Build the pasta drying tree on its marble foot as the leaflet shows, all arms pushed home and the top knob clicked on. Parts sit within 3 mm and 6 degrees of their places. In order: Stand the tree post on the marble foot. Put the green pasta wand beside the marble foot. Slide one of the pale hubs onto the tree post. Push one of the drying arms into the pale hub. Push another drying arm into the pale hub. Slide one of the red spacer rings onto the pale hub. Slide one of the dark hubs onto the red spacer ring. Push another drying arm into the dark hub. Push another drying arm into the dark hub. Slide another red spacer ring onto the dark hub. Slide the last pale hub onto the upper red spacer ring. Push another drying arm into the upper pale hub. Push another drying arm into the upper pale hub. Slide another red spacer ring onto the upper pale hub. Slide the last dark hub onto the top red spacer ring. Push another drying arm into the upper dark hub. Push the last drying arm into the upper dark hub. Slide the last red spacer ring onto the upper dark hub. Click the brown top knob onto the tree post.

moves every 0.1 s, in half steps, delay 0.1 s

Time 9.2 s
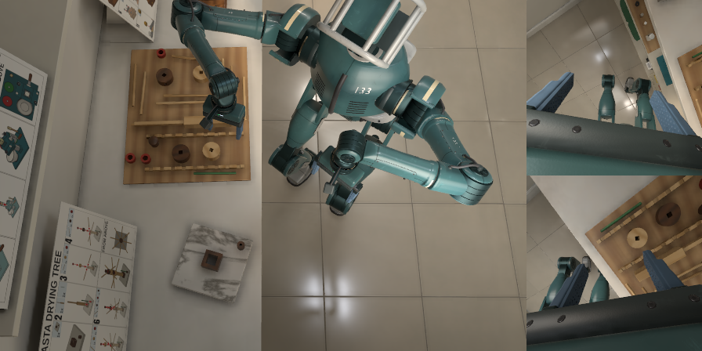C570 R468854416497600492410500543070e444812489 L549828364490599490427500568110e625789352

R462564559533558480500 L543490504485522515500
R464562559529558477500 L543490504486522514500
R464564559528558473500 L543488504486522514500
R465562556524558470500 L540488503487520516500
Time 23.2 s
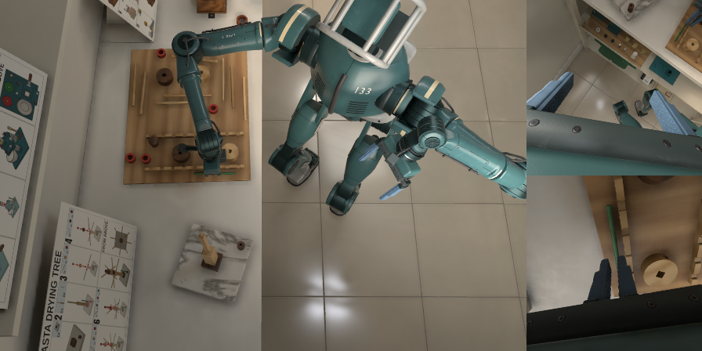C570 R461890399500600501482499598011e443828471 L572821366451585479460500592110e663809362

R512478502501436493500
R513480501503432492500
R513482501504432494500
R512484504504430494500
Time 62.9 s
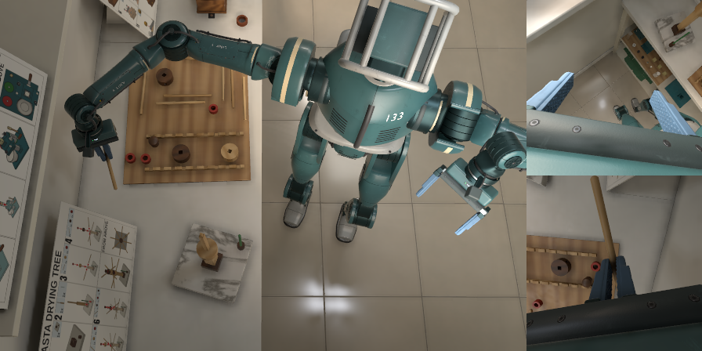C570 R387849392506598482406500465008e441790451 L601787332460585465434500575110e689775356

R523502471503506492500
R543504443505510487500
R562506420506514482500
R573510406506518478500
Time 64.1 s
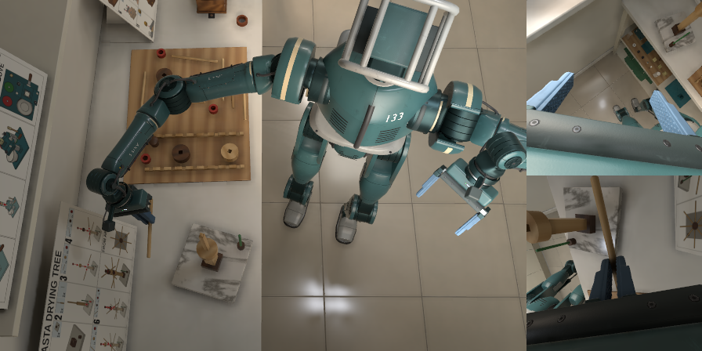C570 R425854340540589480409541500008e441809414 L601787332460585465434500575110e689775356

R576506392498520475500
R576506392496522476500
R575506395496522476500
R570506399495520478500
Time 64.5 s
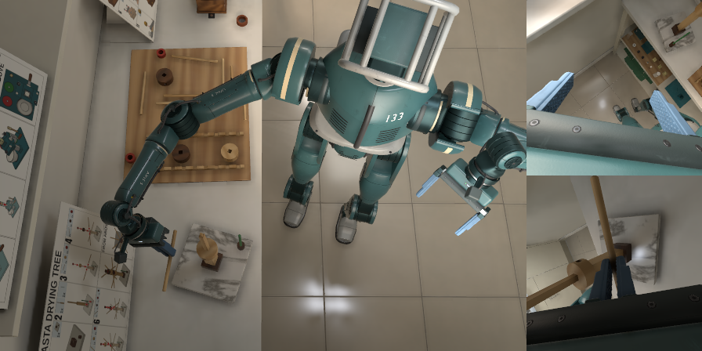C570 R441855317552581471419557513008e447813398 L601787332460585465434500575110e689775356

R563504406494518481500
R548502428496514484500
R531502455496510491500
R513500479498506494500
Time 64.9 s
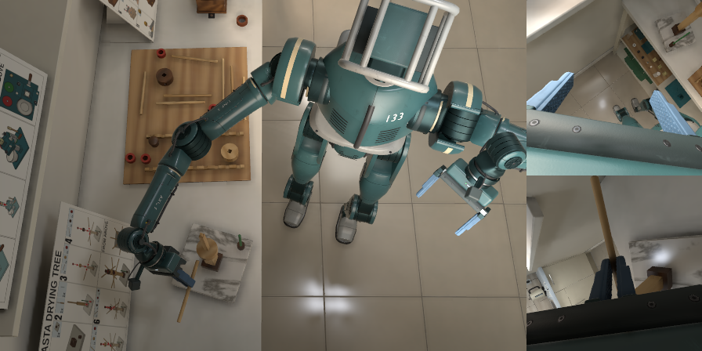C570 R453856300558572463429567520008e454815388 L601787332460585465434500575110e689775356

hold
hold
hold
hold
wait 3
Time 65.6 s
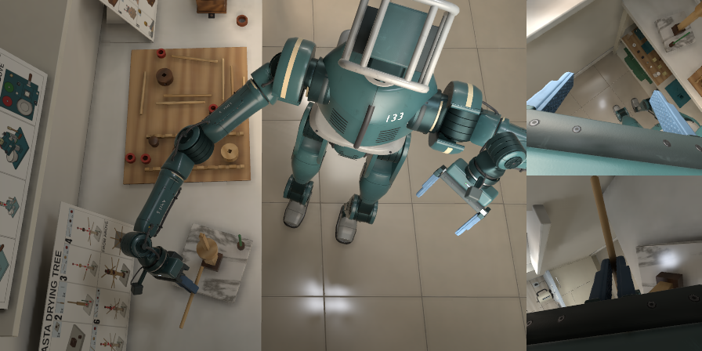C570 R454856298559571461430569521008e454815387 L601787332460585465434500575110e689775356

R499502509
R501502519
R505502526
R507500527
R506500524
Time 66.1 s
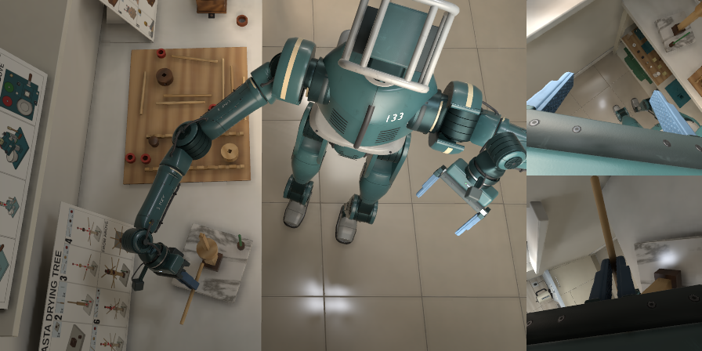C570 R454857302558571461430568521008e452817392 L601787332460585465434500575110e689775356

R506500519
R505500513
R502500506
hold
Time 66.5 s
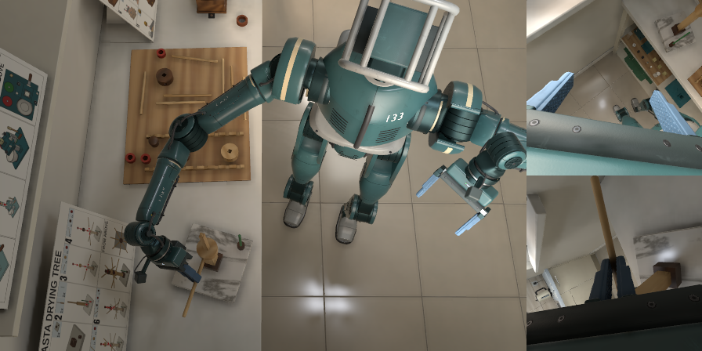C570 R455857306558571461430569521008e449818397 L601787332460585465434500575110e689775356

hold
hold
hold
R502500506501500502500
R503500512
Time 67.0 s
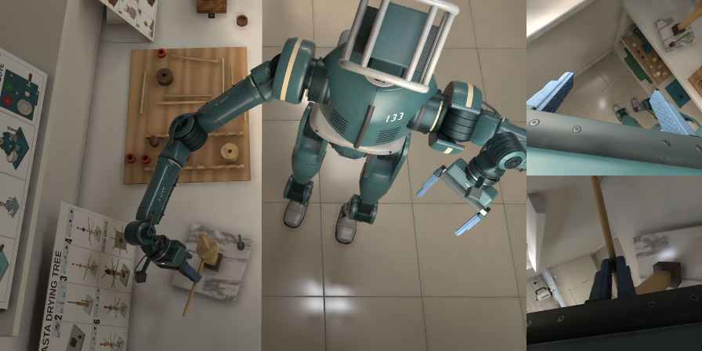C570 R455857306558571461430569521008e449818398 L601787332460585465434500575110e689775356

R503500516
R504500514
R504500509
hold
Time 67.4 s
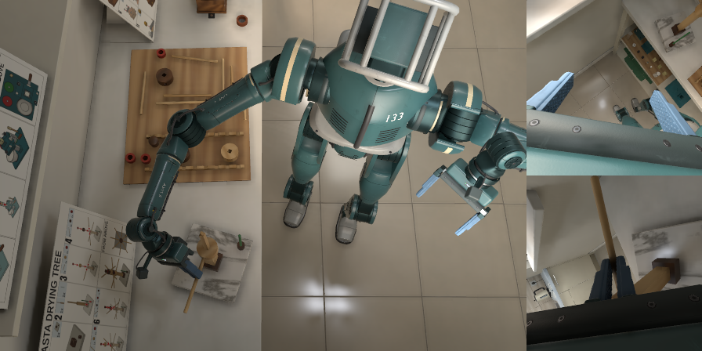C570 R456857308558572461430568521008e448818401 L601787332460585465434500575110e689775356

hold
hold
R501500502500498500515
hold
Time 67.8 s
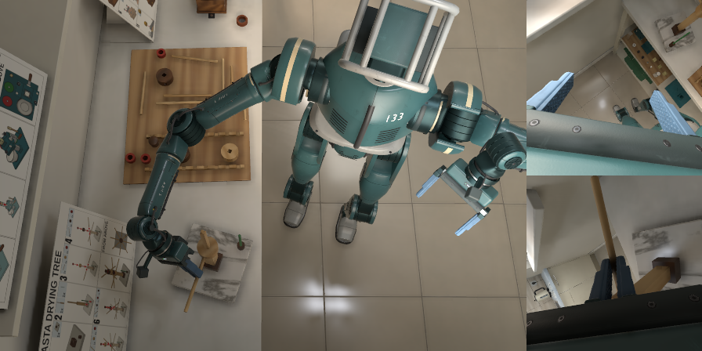C570 R456857309558572461430568521012e448818401 L601787332460585465434500575110e689775356

hold
hold
R494494502
R485482511
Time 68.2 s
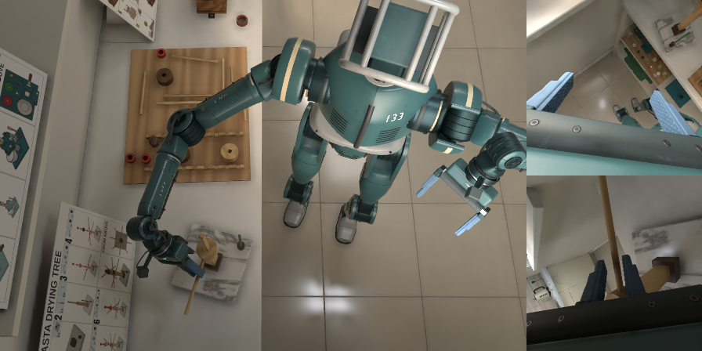C570 R456856309558572462430568520023e448818401 L601787332460585465434500575110e689775356

R471468525
R458456544501496502500
R459462573505488507495
R472484605510476513500
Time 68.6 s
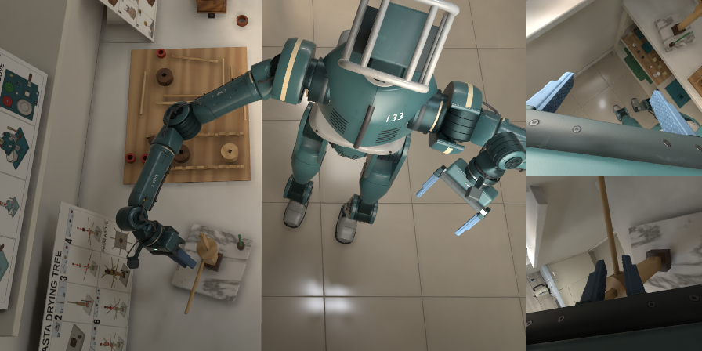C570 R449849318558573464428566519020e444814407 L601787332460585465434500575110e689775356

R484508628513468521500
R487520640514464522500
R487526640514464522500
R488532637511466521500
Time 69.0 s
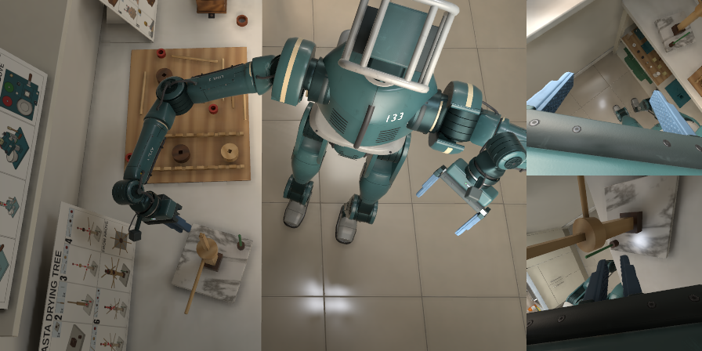C570 R446851346552584485416553506018e439809426 L601787332460585465434500575110e689775356

R487536635511466521500
R487538634511466521500
R487542634510468524500
R487544629508470525500
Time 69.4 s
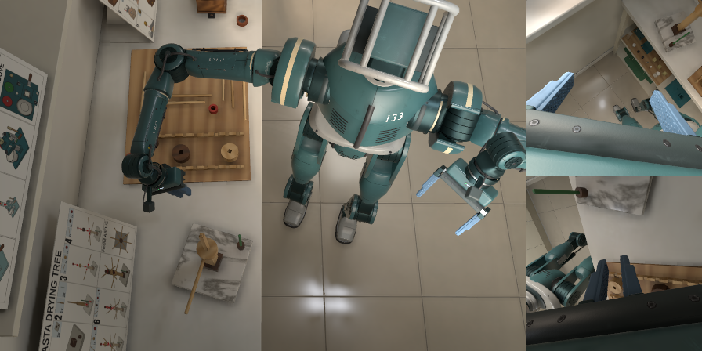C570 R443858370541591500409541490018e439801440 L601787332460585465434500575110e689775356

R485548630507470523500
R484550626506470524500e524424562
R483552624504470524500
R483554620503472523500
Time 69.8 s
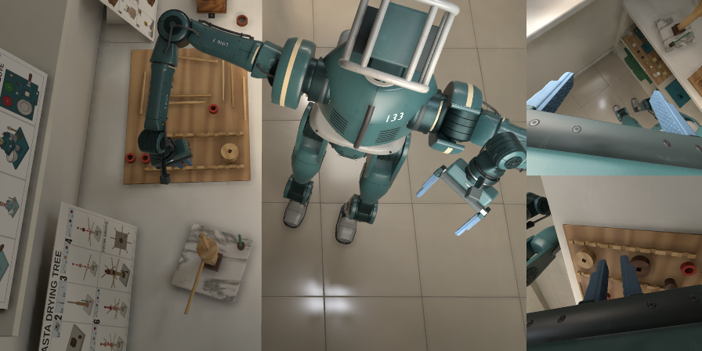C570 R440869401521597513408524469018e444780458 L601787332460585465434500575110e689775356

R485558619503474523500
R484560617501474523500
R483560615499476524500
R484560607499478524500
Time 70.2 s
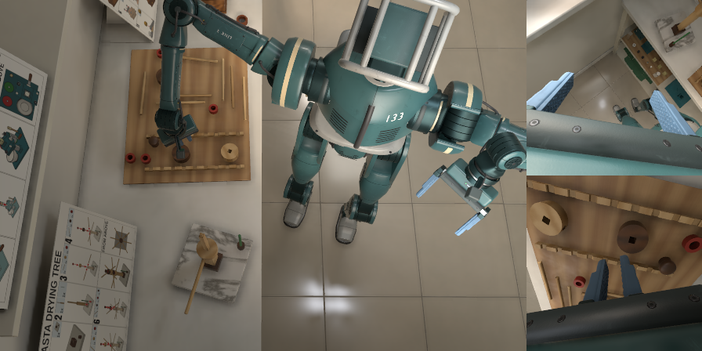C570 R437881426502599516413509451018e449769463 L601787332460585465434500575110e689775356

R488550585499482518500
R493536561498486512500
R495520535499492507500
hold
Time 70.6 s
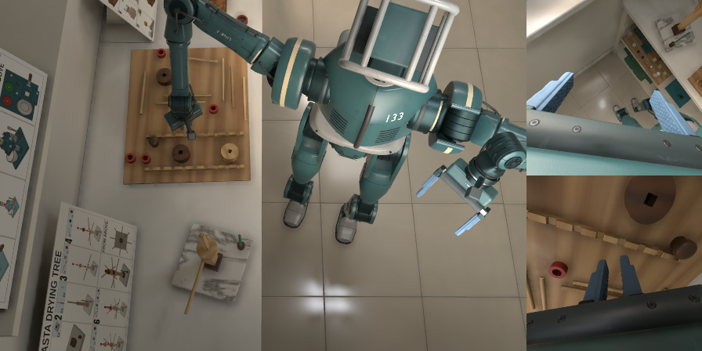C570 R435889440491599514418501442018e450767463 L601787332460585465434500575110e689775356

R499502503
hold
hold
B500500497
B502501487
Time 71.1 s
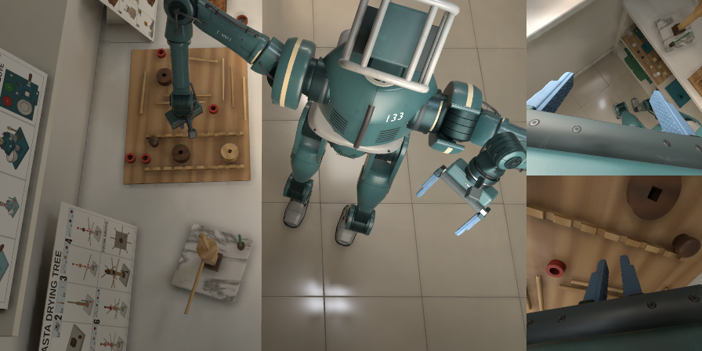C570 R435889440490598515418501442018e450767463 L601787332460585465434500575110e689775356

B505503473
B508505458
B509506446
B511507436
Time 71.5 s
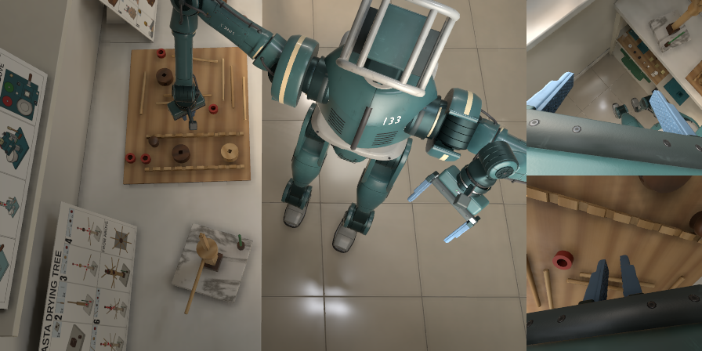C570 R439889452492598516412501452018e455767473 L592787326457585470443500582110e682775341

B513507428
B514508424
B514508423
B513507426
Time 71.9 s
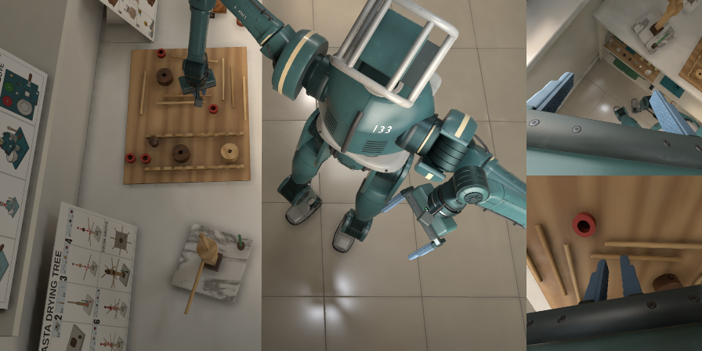C570 R449889474496598517404501472018e470767491 L571787318451585480462500593110e662775313

B512507431
B511506437
B509505448
B507504461
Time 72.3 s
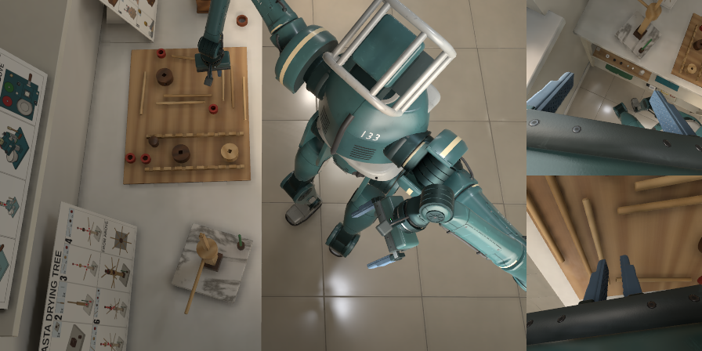C570 R461889491499598517401500490018e485767504 L553787315448585489480500598110e641775293

B504503475
hold
hold
hold
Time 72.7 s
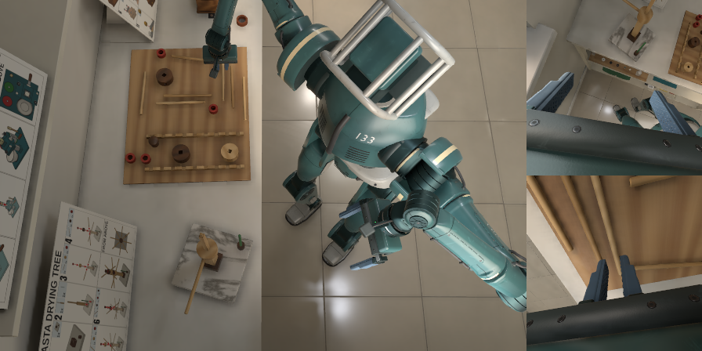C570 R465889495499598517400500494018e489767507 L548787315448585491484500599110e636775289

hold
hold
R500510500
R500522500
R500540500
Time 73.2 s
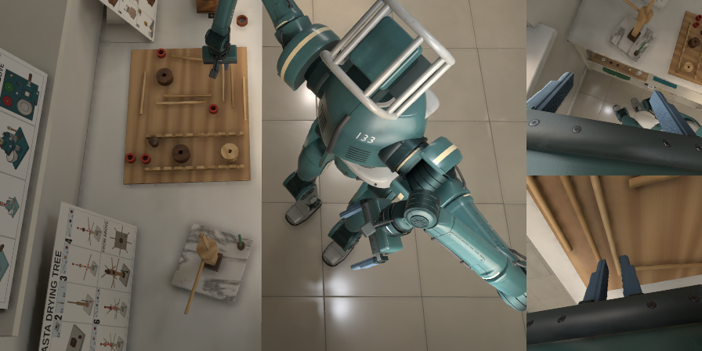C570 R465891495499598517400501494018e488769507 L548787315448585491484500599110e636775289

R500550500
R500544500
R498530501
R500514500
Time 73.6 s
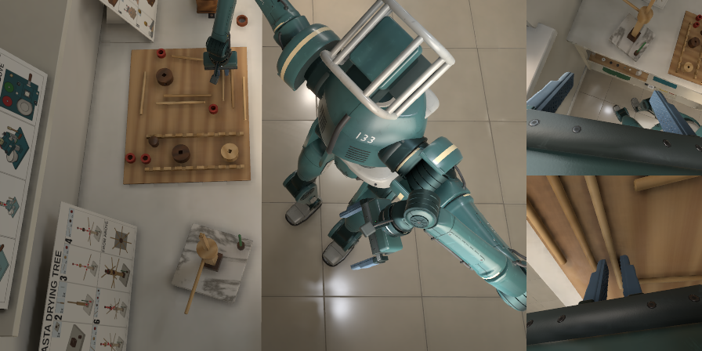C570 R465900495500598517400501494018e484776506 L548787315448585491484500599110e636775289

R500504500
hold
R500500500500500500481
hold
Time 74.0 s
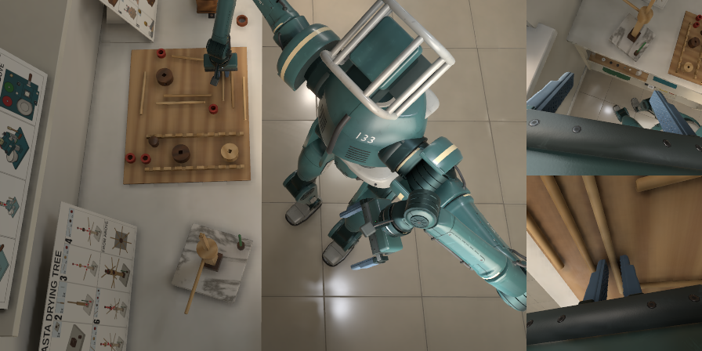C570 R465901495500598518400501494018e483777506 L548787315448585491484500599110e636775289

hold
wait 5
R499500498
hold
hold
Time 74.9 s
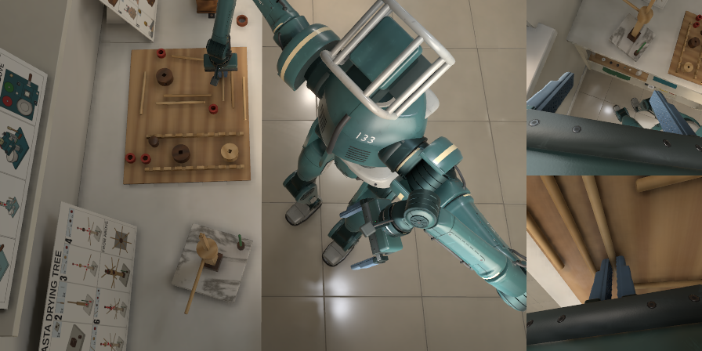C570 R465901495500598518400501494008e483777506 L548787315448585491484500599110e636775289

hold
R500484500
R500462500
R500434500
R500418496500498500500
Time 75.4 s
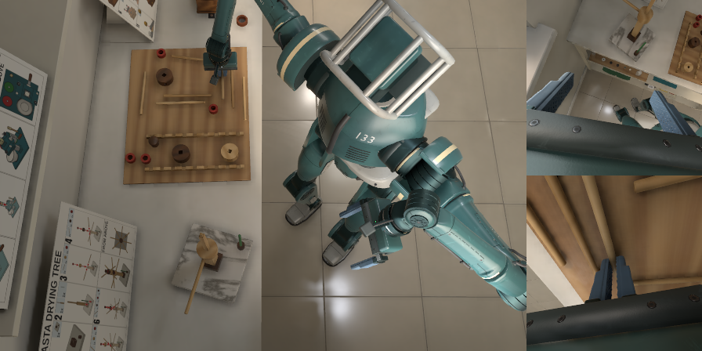C570 R464895495499598518400501494008e487770506 L548787315448585491484500599110e636775289

R495424472500484500500
R488440444500466500500
R481460415500450500500
R477472395500440500500
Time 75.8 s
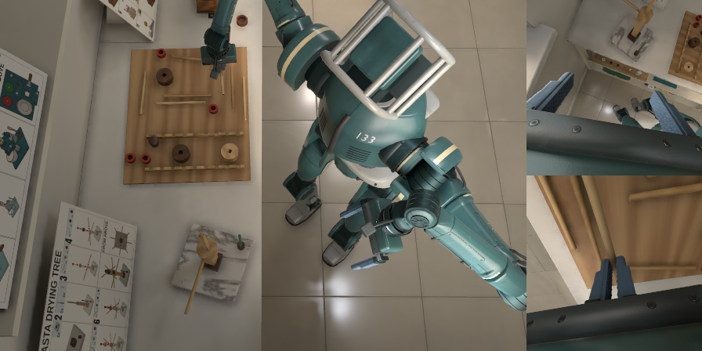C570 R463881487496598517402500478008e491763506 L548787315448585491484500599110e636775289

R478478386500436500500
R479478383500434500500e470550500
R481480387500436500500
R482478386498436501500
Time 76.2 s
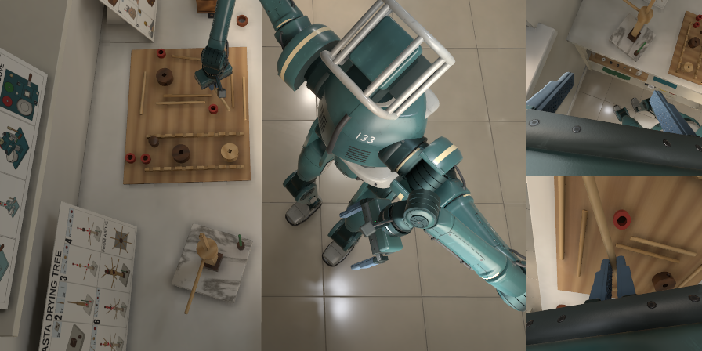C570 R458876463489598514423501437008e484772505 L548787315448585491484500599110e636775289

R485478387500436500500
R486478384500434500500
R489480385500434500500
R491478385498434501500
